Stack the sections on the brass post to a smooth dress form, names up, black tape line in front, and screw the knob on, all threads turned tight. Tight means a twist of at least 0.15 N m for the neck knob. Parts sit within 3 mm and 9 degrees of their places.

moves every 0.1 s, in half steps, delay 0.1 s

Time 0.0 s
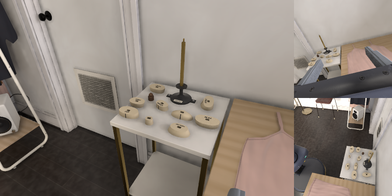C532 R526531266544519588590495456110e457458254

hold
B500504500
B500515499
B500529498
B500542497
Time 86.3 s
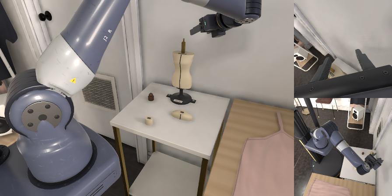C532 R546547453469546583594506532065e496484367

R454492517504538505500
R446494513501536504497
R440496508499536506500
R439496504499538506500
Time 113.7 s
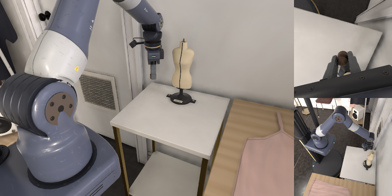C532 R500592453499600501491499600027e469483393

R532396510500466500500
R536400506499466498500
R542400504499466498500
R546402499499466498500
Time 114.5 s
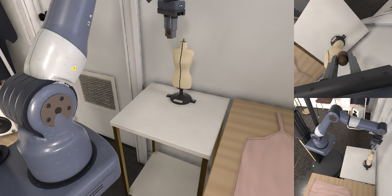C532 R522548453501600500441500581027e473477383

R557470471500476500500
R536498478500478500500
R517504489502450499500
R505500496502418499500
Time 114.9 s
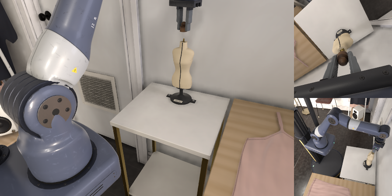C532 R531545448500600501422500562027e477479382

R500498497499402498500
R500498497499396498500
R499500498500396500500
R499498498500398500500
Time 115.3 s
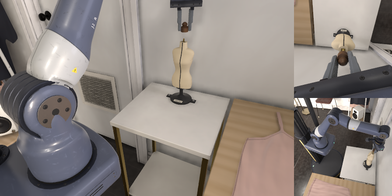C532 R531545448501600500400501500027e477479382

R499498498500400500500
R499498498500398500500
R499498498500398500500
R500498497500406500500
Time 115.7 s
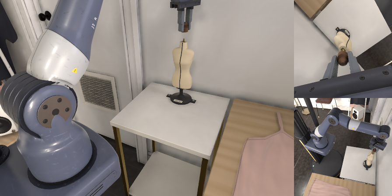C532 R531545449500600500428500430027e477479382

R500498497500440500500
hold
hold
R497500497
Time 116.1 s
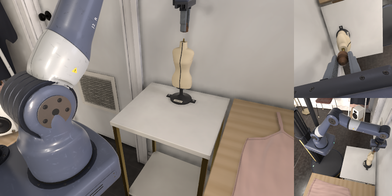C532 R531545448500600500457500410027e477479382

hold
hold
R499516498
R497534497
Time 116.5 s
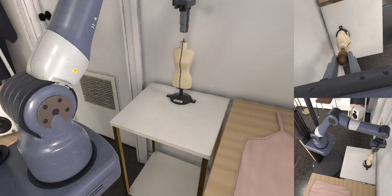C532 R531546448501600500457500410027e477479382

R497534497500498500500
R499524498
R499520498
R499516498
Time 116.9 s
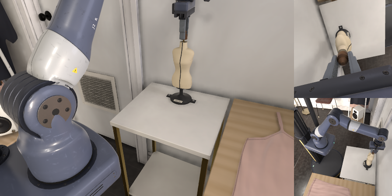C532 R530553448500600500458500409027e477480383

hold
hold
R497504497500544500500
R497504497500588500500
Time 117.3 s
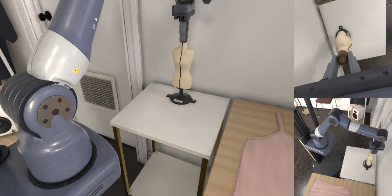C532 R531553448501600500446500416027e478480383

R497504497500602500500
R497504497500606500500
R497504497500604500500
R497504497500604500500
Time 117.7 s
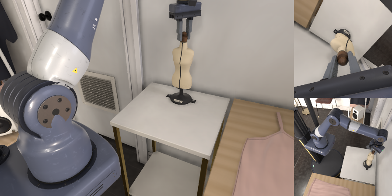C532 R531554448501600500405501469027e478480383

R497504497500604500500
R497504497500604500500
R497504497500604500500
R497504497500602500500
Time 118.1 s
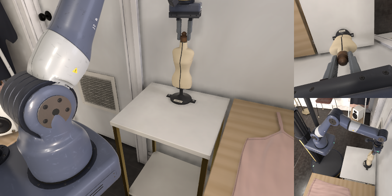C532 R531554448501600500415501553027e478480383

R497504497500606500500
R496504498500604500500
R496504498500604500500
R496504498501604502500
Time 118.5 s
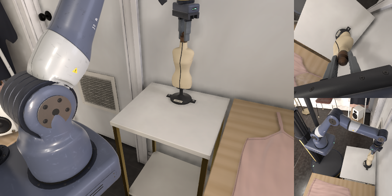C532 R531554448501600500478500598027e477480383

R496504498501604502500
R496504498500606500500
R496504498500606500500
R496504498501604502500
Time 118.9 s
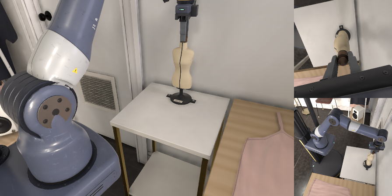C532 R531554448501600500545500589027e478480383

R496504498501604502500
R496504498501606502500
R496504498500602500500
R496504498500606500500
